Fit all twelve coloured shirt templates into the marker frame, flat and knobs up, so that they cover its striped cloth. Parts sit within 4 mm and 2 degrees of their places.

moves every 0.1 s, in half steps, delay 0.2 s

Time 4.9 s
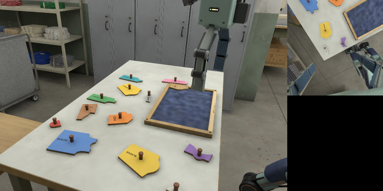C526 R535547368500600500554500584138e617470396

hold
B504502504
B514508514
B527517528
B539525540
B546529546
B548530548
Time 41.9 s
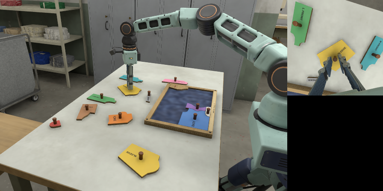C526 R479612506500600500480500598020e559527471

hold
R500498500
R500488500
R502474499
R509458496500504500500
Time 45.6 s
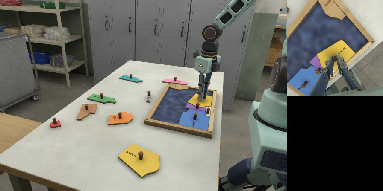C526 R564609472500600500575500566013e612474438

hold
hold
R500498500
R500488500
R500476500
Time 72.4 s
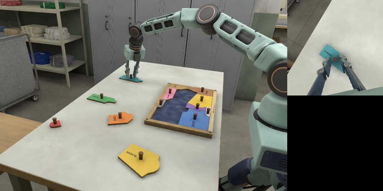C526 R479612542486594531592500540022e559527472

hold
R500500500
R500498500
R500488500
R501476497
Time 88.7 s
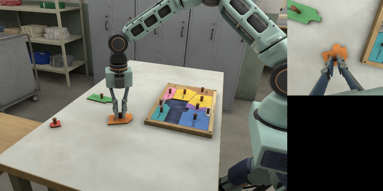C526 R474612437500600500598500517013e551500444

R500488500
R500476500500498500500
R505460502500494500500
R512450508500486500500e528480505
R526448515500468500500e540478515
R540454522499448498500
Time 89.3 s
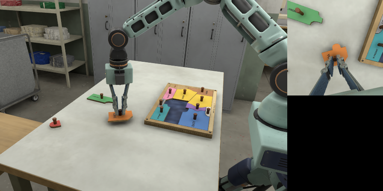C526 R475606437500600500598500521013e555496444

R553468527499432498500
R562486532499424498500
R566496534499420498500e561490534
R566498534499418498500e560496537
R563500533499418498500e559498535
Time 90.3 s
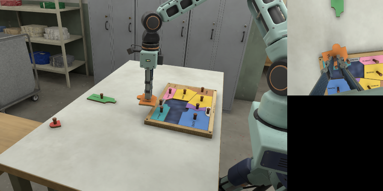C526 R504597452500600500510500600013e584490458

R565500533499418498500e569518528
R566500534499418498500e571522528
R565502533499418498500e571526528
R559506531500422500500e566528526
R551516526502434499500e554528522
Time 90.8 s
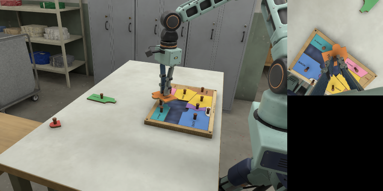C526 R523597462500600500432500573013e607495467

R540524522501450497500
R523528512499470498500
R511530506500484500500
R505526502
R502518499
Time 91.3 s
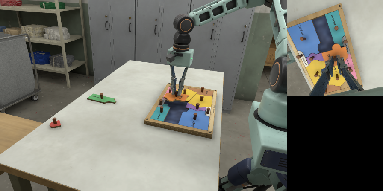C526 R534602467500600500406500535013e616501471

R500510500500500500500
hold
hold
hold
hold
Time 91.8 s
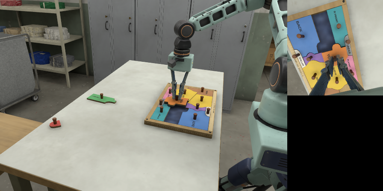C526 R534606468500600500405500532013e616503472

R501502502498500501500
R501506502
R500510500
R500512500
R498512501
R498508501
R498504501500500500519
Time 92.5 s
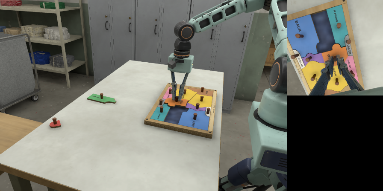C526 R535608468500600499405500532013e615504473

hold
hold
hold
R500498500
R500488500
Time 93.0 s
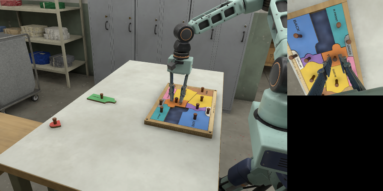C526 R534609468500600499405500532032e615504474

R500476500
R500464500e509490491
R494460501500504500500e507490490
R476466504498516501500
R456480504498530501500
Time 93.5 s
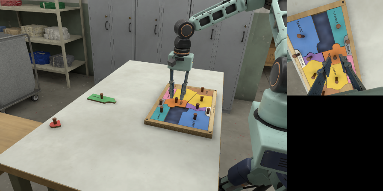C526 R534605468500600499405500532032e616502472

R429492507496546502500
R408498510495562502500e420504507
R396500511495570504500e412508504
R389500512498574505500e411510498
R387500513499574507500
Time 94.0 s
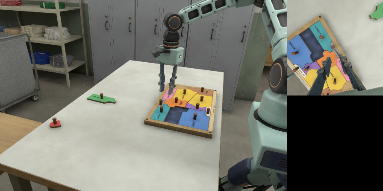C526 R517599470497600496426501568032e599502472

R387500513499576507500
R388500514499576507500
R387500513500576509500e414518479
R386500515502576510500e413522475
R388502514503574507500e409526468
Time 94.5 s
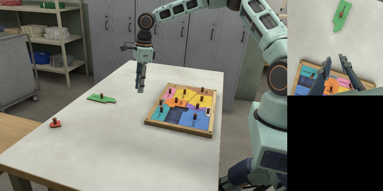C526 R489599473492600498481501598032e579504469

R387508513503574507500e404534461
R394518512506570508500e407542458
R411522511505560507500
R431522511505548507500
R458518508504530505500
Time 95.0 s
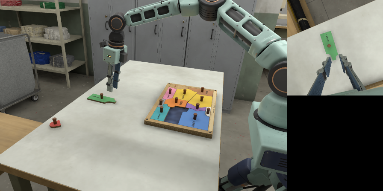C526 R459601477488599507548500588032e553514460

R480512504503514503500
R495506504
R499502503
hold
hold
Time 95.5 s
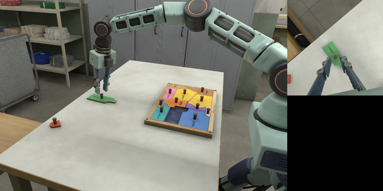C526 R449605478488598512568500573032e543521454

R500512500
R500524500
R500532500
R500530500
R500520500
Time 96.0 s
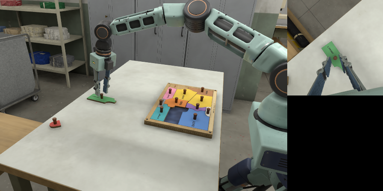C526 R449609478487598512568500573032e542523455

R500508500500500500468
R500502500
hold
hold
hold
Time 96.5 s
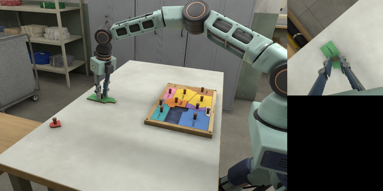C526 R449612478487598512568500573014e542524455

hold
R500498500
R500488500
R502474499
R509460496500494500500
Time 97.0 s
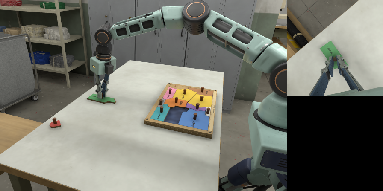C526 R449612478488598512568500573013e542524455

R522450490500488500500
R547448482500474500500e555446521
R570452469497458499500
R592468461497446499500
R608484452499438498500
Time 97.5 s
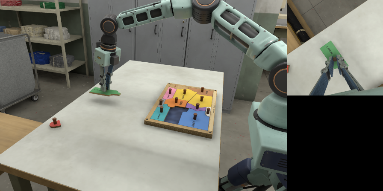C526 R458599474485598510553500585013e554511458

R613496450499434498500e606450527
R614500447497432497500e604466528
R615502449497432497500e602474523
R615500449498432496500e598482518
R615500449498432496500e597490516
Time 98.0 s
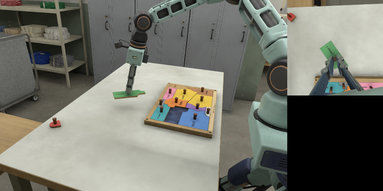C526 R488597461482598500495499600013e583497464

R615502449498432496500e597498516
R613502450497432499500e594506515
R608506452497436499500e588514516
R590514460499446498500e568520516
R570522469499458498500
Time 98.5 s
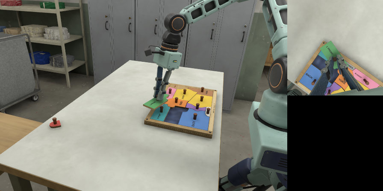C526 R519598447486598490438499579013e609495467

R543530479498472496500
R520530491497486499500
R507526497
R502518499500500500500
hold
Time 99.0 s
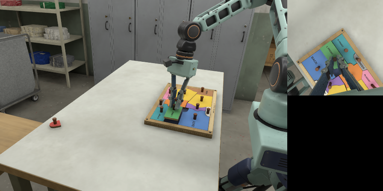C526 R529605443489598486422500563013e615500470

hold
R500500500
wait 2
R501502502
hold
R500506500
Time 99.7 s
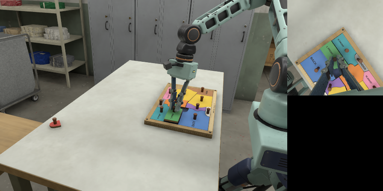C526 R529606442489598487422500563013e614500470

R500512500
R499514498
R499510498
R499506498
R500504500500500500519
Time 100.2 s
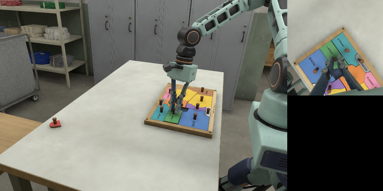C526 R529609442489598486422500563013e613500471

hold
hold
hold
R500498500
R500488500
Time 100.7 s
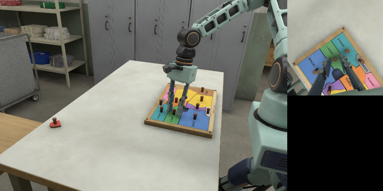C526 R529609442489598486422500563032e613500471

R500476500
R497464499
R491460500500502500500
R472466495498506501500
R448478492498512501500e461498502
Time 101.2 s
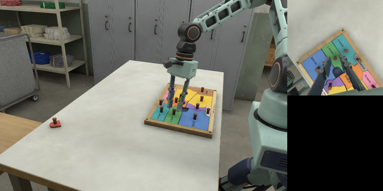C526 R529603442489598487422500563032e614499470

R417490486498520501500e429500503
R393498481497526503500
R377500480496528506500
R368500479496530506500
R368500479496532506500e392514484
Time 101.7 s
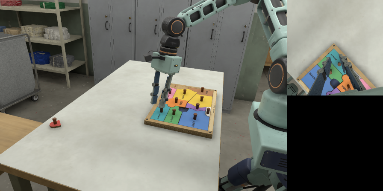C526 R508599439485598487434500575032e601498469

R368500479499532507500e399518479
R367500480499532507500e400522472
R368500479499532507500e401524465
R367500480500532509500e403528460
R367500480500532509500e405532454
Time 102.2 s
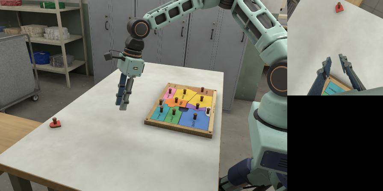C526 R473599433478597489458501591032e571502464

R369502481500532509500e407538447
R367504480500532509500e407546438
R369510481501532508500e408556431
R375514483501530508500
R395520485501526508500
